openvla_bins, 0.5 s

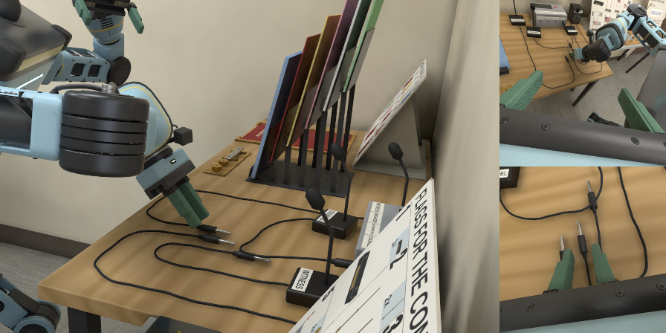R -94 90 906, 56 82 9, -31 30 -90, 26. L -297 -315 1102, 43 73 -52, -78 2 -62, 110. Camera 434, 6 -94 -33

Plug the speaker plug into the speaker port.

143 153 132 128 127 128 61 128 128 128 128 128 128 255
